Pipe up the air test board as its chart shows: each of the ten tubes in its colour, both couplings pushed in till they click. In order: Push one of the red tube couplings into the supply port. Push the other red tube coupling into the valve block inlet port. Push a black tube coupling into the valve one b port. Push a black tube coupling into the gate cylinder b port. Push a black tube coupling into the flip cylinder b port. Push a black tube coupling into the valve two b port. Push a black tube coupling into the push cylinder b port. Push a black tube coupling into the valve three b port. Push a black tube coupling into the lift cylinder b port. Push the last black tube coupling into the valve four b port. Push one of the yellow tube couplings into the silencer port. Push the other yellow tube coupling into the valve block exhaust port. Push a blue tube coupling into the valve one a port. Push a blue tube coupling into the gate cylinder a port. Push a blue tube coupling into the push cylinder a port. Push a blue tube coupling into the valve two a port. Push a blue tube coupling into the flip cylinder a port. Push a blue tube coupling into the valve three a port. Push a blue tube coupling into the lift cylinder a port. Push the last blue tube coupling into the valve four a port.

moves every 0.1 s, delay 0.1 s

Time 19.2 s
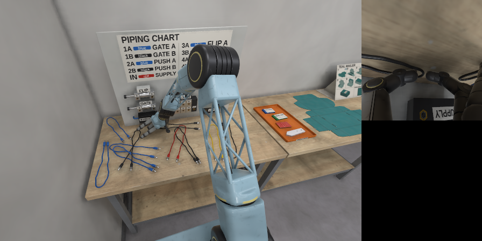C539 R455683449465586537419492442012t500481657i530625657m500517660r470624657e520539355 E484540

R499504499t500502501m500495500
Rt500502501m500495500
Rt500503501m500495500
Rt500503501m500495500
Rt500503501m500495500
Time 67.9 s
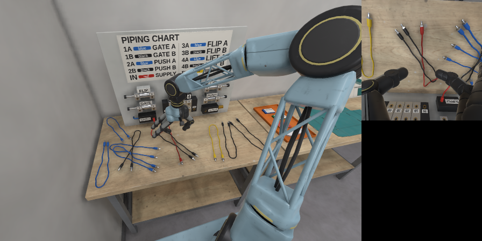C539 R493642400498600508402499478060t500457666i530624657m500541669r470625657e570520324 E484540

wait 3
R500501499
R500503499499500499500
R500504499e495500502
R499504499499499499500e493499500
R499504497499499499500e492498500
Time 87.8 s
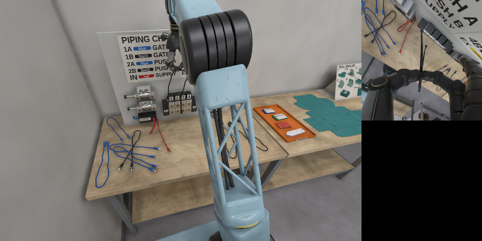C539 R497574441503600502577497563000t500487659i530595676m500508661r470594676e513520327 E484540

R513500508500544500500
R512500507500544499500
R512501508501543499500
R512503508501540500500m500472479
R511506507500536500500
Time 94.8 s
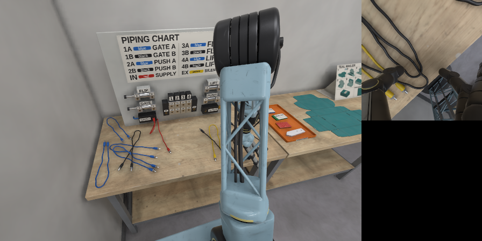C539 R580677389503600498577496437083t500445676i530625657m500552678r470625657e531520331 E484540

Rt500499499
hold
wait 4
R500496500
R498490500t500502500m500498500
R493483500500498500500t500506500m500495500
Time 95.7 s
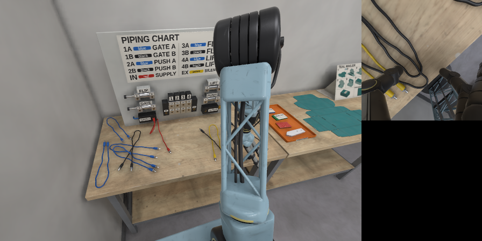C539 R580675389503600498577496437084t500445675i530625657m500552678r470625657e531519330 E484540

R486478501500496500500t500509497m500491496
R477473501499493501500t500511491m500489490
R468470501498491501500t500512486m500489486
R462471501498489501500t500512485m500490486
R457473502497487501500t500511489m500490491
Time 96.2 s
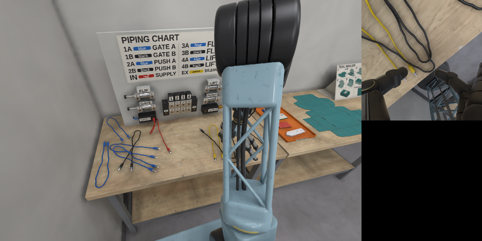C539 R566660389503600497585496448053t500460664i530625657m500536664r470625657e527512315 E484540

R455477502497486501500m500490496
R453481502497486501500m500490499
R451486501497486502500t500502500m500495500
R450492502497485502500t500503501m500496500
R449497502497485501500t500505502
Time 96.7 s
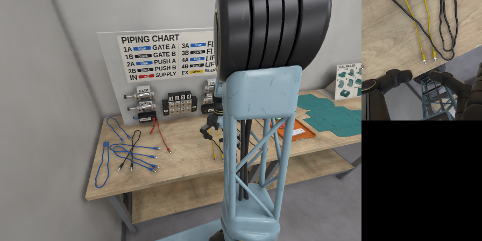C539 R540651390503600493596495473033t500469657i530625657m500525660r470625657e524509306 E484540

R448499501497485501500t500504501m500497499r500499500
R448500501497484501500t500507498i500496503m500491496r500496504
R448501502497484501500t500501500i500499500m500499500r500501500
R448502502497485500500t500501499i500499500m500497499r500501500
R447502502497485500500t500500501i500503498m500504502r500502498
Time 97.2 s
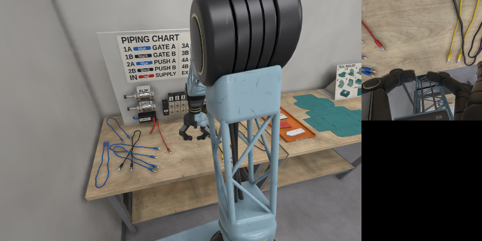C539 R511651390506599488600494503023t500474657i530623658m500520659r470624658e515511307 E484540

R448502501497485501500r500501499
R450504502497485501500
R455510502498487500500r500502498
R462516501498489500500r500503497
R473520500499492500500
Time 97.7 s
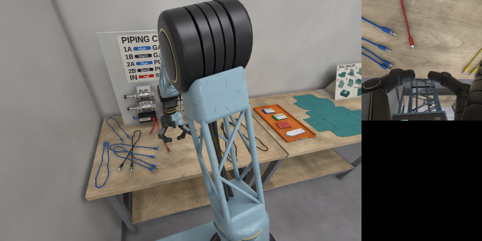C539 R486655391510598485595494529025t500474658i530625657m500523660r470622659e504516313 E484540

R484521501500495500500
R492519500500498501500
R498514500
R501507500
hold
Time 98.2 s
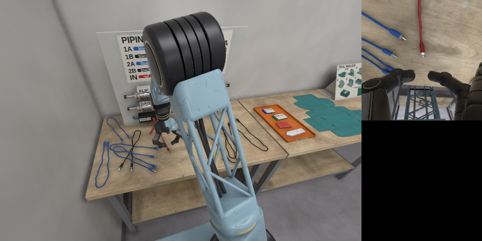C539 R481664391511598485594495534025t500474658i530625657m500523660r470622659e499520318 E484540

hold
hold
R499504504499495499500t500499500m500502500
R498509509498490498500
R495516515497484496500
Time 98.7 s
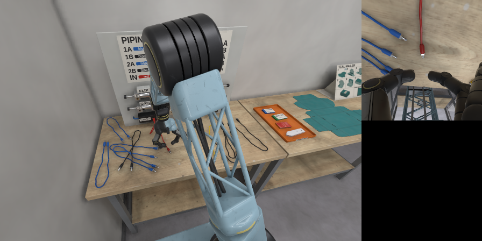C539 R481665393513598485591494540027t500474658i530625657m500524660r470622659e498522320 E484540

R494519517497479495500
R495517515498482495500
R497512511499488497500
R499505505500494499500
R500501501
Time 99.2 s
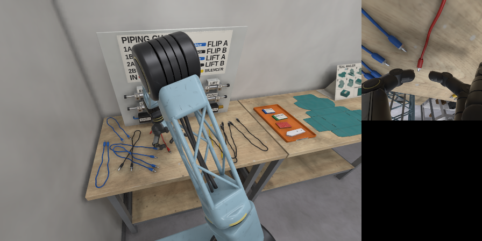C539 R479673400524596486577491564028t500473658i530625657m500525660r470622659e491529328 E484540

hold
R500500500500500500500
R500501500499500499500
R500506500496500497500
R499512500493501494500
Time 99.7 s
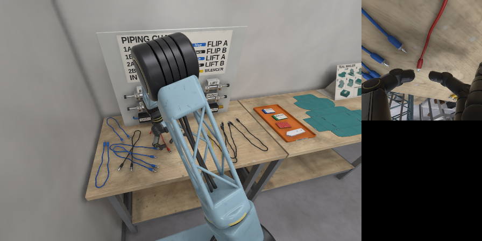C539 R479674400526595484576490564028t500473658i530625657m500525660r470622659e489530330 E484540

R499518502491501492500
R499520501490501492500
R500516500493501495500
R500510500
R500505499
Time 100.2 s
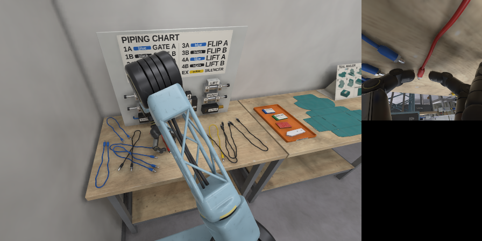C539 R479682399535589471576491564028t500473658i530625657m500525660r470622659e481542339 E484540

R500504500
hold
R500501500
Rt500502500m500498500r500502498
R500501500t500505500m500495500
hold
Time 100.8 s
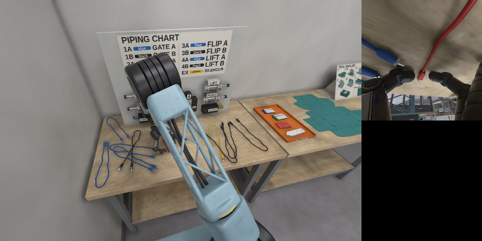C539 R478683400535589472576491564026t500474657i530625657m500524660r470622660e481542339 E484540

Rt500504501m500495500r500503497
Rt500503501m500495500
Rm500495500
Rt500503500m500495500
R501501500t500503500m500495500
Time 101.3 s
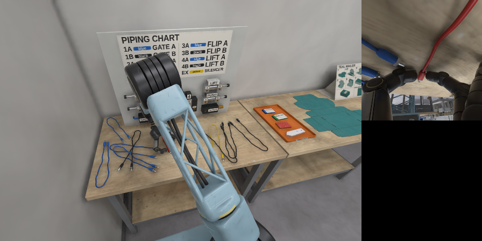C539 R478683400535589472576491564014t500479658i530625657m500516660r470621661e481542339 E484540

Rt500504500m500495500
Rt500499500m500499500
Rt500505497i500498502m500491495r500502498
Rt500511493i500495505m500481488r500499501
Rt500516490i500491508m500475482r500495504
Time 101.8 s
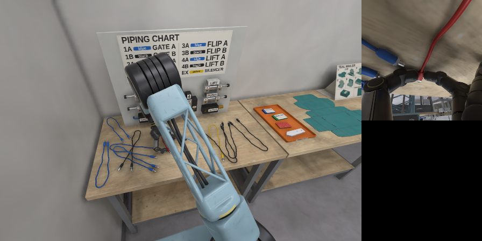C539 R479683400535589472576491564007t500481657i530624658m500512659r470620661e481542339 E484540

R500501500i500491507m500477484r500493505
R500502500t500516491i500492506m500477485r500492506
Rt500517491i500492506m500476485r500492506
R500503500t500517490i500492506m500475484r500492505
Rr500495503
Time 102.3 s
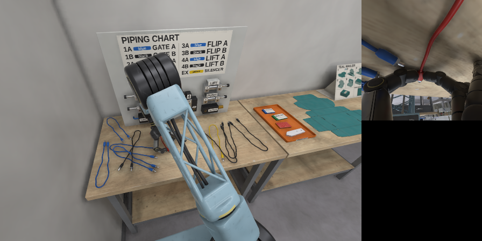C539 R478683400535589472576490564007t500482658i530617664m500512659r470610669e481542339 E484540

Ri500492506m500474483r500498501
Rr500496502
R501504499
hold
Ri500493505r500495502
hold
R501503499r500496502
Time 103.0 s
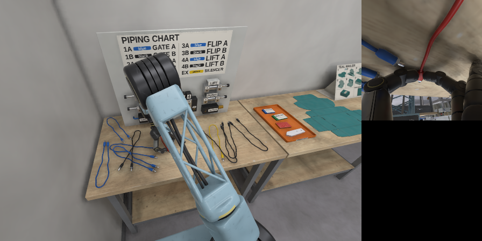C539 R478683400535590473576489564006t500482658i530615665m500512660r470599674e480542339 E484540

R501501499t500517489r500495502
R502496496
R504491491
R507486483
R510483476t500514491i500497502m500479486r500498501
R513481470t500511493i500496502m500484490r500495502
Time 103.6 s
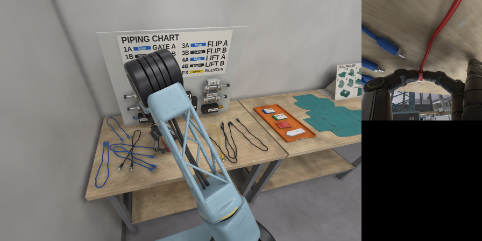C539 R481679394535589472576490564006t500482658i530609670m500512660r470595676e484536333 E484540

R515480468500498500500t500508495i500497502m500488493r500496502
R513478474500493500500i500498501r500499501
R509475483500486500500t500510494i500497501m500486491r500502499
R503471498500476500500t500512493i500500499m500483490
R499469512500466500500t500513492i500498501m500480488r500502499
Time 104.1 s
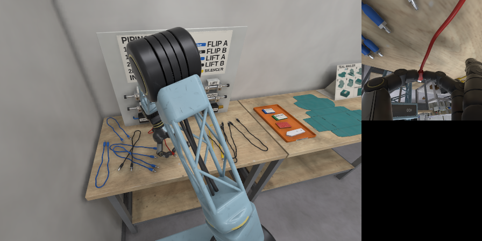C539 R487667382538590479565490575006t500482658i530603673m500512660r470592677e493523318 E484540

R496470522500459500500t500515491i500495502m500478486r500502499
R494473527500455501500t500517489m500476483
R494479530500453501500m500475482
R495486530500453501500t500519489i500495502m500473482
R495493530500454501500
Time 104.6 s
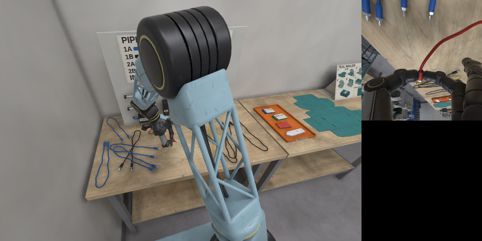C539 R485653396540591512491491599006t500482658i530598675m500512660r470594676e502516310 E484540

R495497529500455502500
R496500526500458502500
R497501524500462502500
R498501523500466502500m500472480
R498502521500471501500
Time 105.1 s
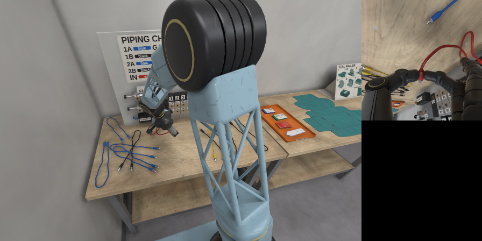C539 R482652410519592535424491564006t500483659i530595676m500512661r470594676e512513310 E484540

R498502518500474501500
R498502516499475502500
R499502517499476502500
R499503517500478501500
R498504517500479501500e516505516
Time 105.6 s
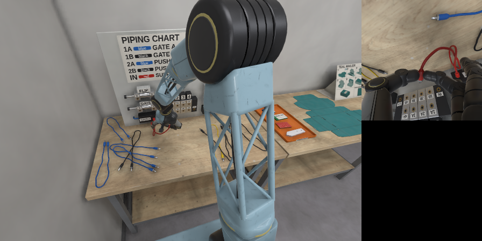C539 R480653420500592538403491521006t500483659i530595676m500512661r470594676e521514316 E484540

R498504516499479501500e514506517
R498504519499479501500e514507521
R496507526499479501500e513511528
R495510530499482501500e513516533
R495512531499489501500
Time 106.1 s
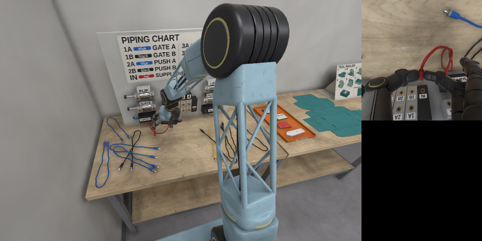C539 R478656432485593534402491482006t500483659i530595676m500512661r470594676e527519329 E484540

R495510529500495501500
R495508524t500517488
R496505518t500516489m500475482
R498502511t500514491i500499501m500477485r500499501
R499501505t500511493i500497501m500482489r500497501
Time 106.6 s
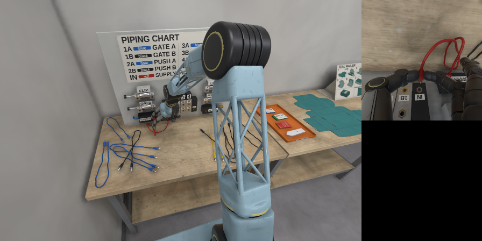C539 R476660444482593532404490475006t500483659i530595676m500512661r470594676e528525340 E484540

Rt500508494m500485491
Ri500499500r500499500
Ri500502499r500502499
hold
R500499501
R500496504499498499500
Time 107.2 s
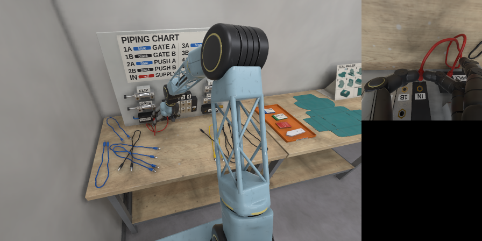C539 R475660445482593532404490475006t500483658i530593676m500512661r470593677e528526340 E484540

R500493506498497499500
R500493507497497500500
R500494507498498500500
R499498506
R499501504
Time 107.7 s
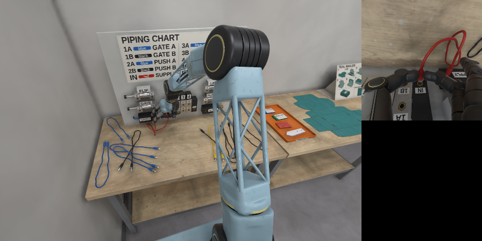C539 R475657448482594528405490471006t500483658i530594676m500512661r470593676e529527343 E484540

R500501502
hold
hold
hold
R499501501499500500500
R499502502
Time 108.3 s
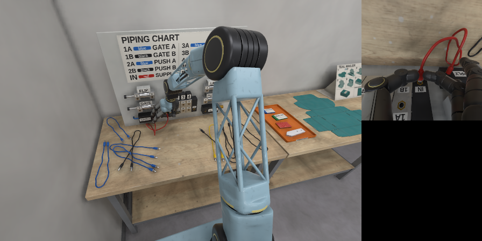C539 R475657449482594528405490472006t500483658i530594676m500512661r470593676e529528343 E484540

R499502504
R499501504
R499500503
R499500504t500510494i500501500m500484490r500501500
R499499505t500511493m500482488
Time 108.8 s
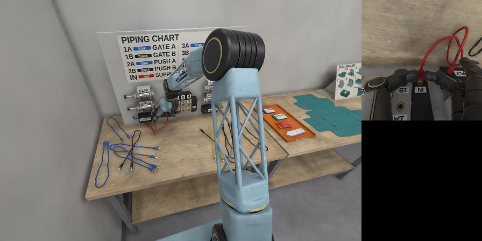C539 R474658451482594528405490472006t500483658i530594676m500512661r470593676e529529345 E484540

R499499506t500513492m500479486
Rt500515491m500477484
R499500503t500516490m500474482
Rt500518489m500472480
hold
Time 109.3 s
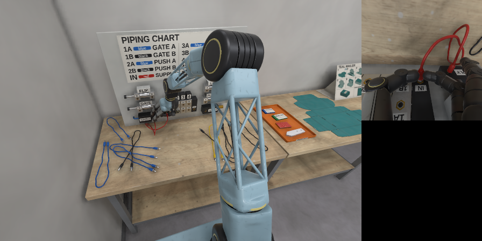C539 R474658452482594528405490471006t500483658i530595676m500512661r470595676e529530346 E484540

hold
Rt500518488
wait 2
R499500503
hold
R499500504
Rt500514491m500479486
R499499504499500500500t500505497m500492496
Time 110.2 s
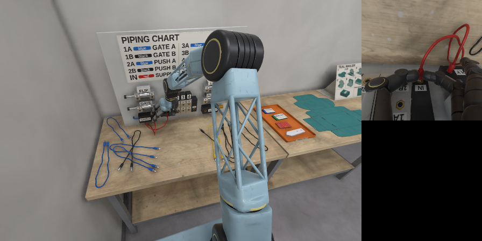C539 R474658452482594528405490471004t500483658i530595676m500511661r470595676e529530346 E484540

R500500502t500499500m500499500
R500503499499499500500m500501500
R500505495499498500500m500500499
R501507493500497500500m500501500
R501507492500497500500t500498500m500502500
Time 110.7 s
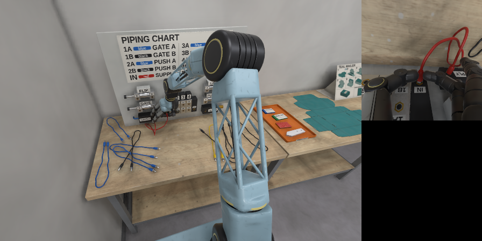C539 R474659451481595526406490468008t500481658i530595676m500513661r470594676e530530346 E484540

R500506494t500494500i500505497m500506500r500506497
Ri500516491m500507499r500517491
Rt500497499i500517491m500505499r500520489
Rt500505500i500525483m500497500r500525483
Rt500508499
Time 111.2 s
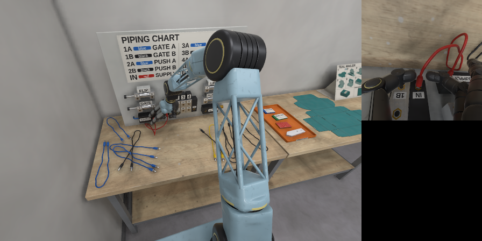C539 R474660449481595525406490467018t500477658i530613666m500519660r470615665e531530346 E484540

Rt500507500m500495500
Rt500505500m500495500r500503497
Rt500498500m500495500
Rt500499500m500499500
Rt500506496i500497503m500489494r500497502
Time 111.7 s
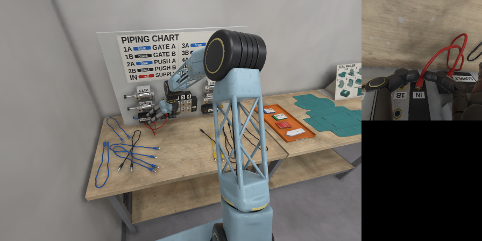C539 R474660449480595525406490467007t500482658i530624657m500512661r470624657e531530346 E484540

Rt500514492i500494505m500480487r500493506
Rt500518489i500493506m500474481r500492506
Rt500517490i500492506r500492506
Ri500492506m500475483r500492506
Ri500492506r500492505
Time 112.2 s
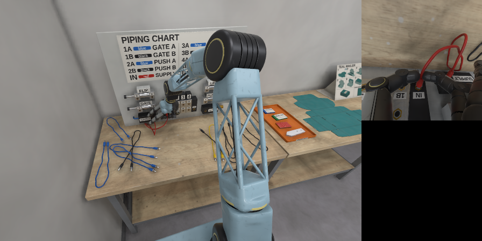C539 R474660449481595525406490467002t500485657i530615664m500510659r470614665e531530346 E484540

Ri500492505r500492505
Rt500516490i500492505r500492505
Ri500492505r500492505
Ri500492505r500492505
R500499501i500492505r500491504
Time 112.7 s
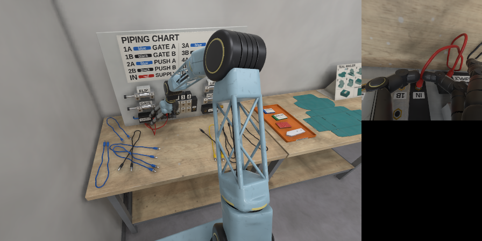C539 R474660449481595525406490467002t500485657i530603672m500510659r470602673e531530346 E484540

R500499502
R499498503i500496502r500495502
R499498505
R498498506
R498499507
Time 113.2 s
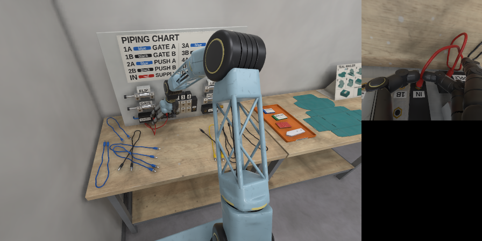C539 R474660450481595525406490467002t500485657i530597676m500511659r470595676e531530347 E484540

R498499508
R498499509i500499500
R498499508
R498499508
Ri500499500
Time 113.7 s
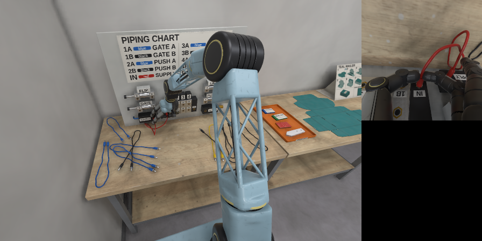C539 R474660451481595525406490467002t500485657i530596676m500511659r470595676e530531348 E484540

hold
hold
R498498506t500514492i500503499m500478486r500503499
Rt500505496i500514493m500490493r500513494
R498498504t500494500i500521488m500506500r500524486
R499498502t500499501i500516490m500503501r500521486
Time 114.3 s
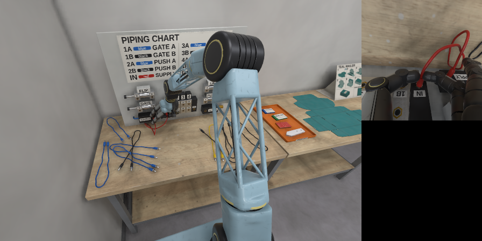C539 R474660451480595526406490467005t500483656i530606671m500512658r470607670e530531347 E484540

R500498500t500496502i500516489m500507502r500518486
R501498495t500494502i500512490m500510502r500510492
R502496490t500490502m500510501
R503493485t500493500m500506500
R505487478t500497500i500503497
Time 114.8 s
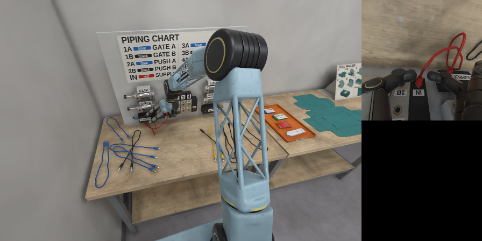C539 R475658447480595526406490467025t500474659i530620661m500523660r470625657e531528344 E484540

R507481472t500501499i500503497m500499499
R509474467t500498500i500503497m500502500
R510470464t500495500i500503497m500506500
R512468461499501499500t500491500i500506494m500509500
R514468461499502498500t500489502m500511502
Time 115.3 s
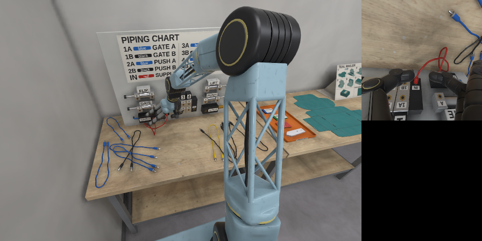C539 R480644429481595526406490467034t500470658i530617663m500528660r470625657e535516324 E484540

R514468462499502498500t500488508m500512508
R514468462498502497500t500490508m500509508
R514467461498503497500m500506506
R514467461498503498500
R515467462498502498500t500499502
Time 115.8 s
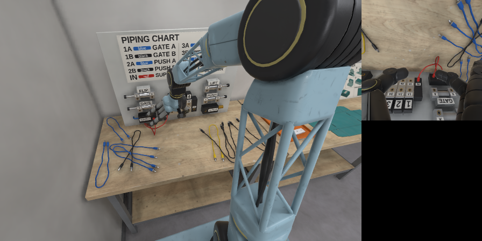C539 R488627408486595526404494471060t500458666i530619662m500541669r470625657e536506296 E484540

R515467462498502497500
R515468462498502497500t500501499
R514467462498502497500t500500499
R515467462498503498500
R514468463498503498500
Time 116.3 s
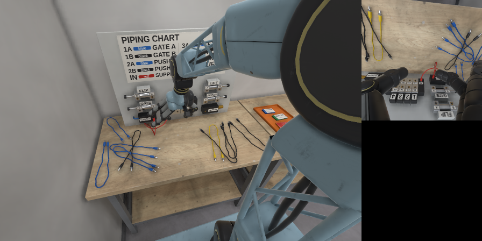C539 R496609387491596526403497475060t500457667i530619662m500541669r470625657e535503266 E484540

R513472467498502498500
R510477473498502498500
R507483482
R505489489e504502488
R503495495499500499500
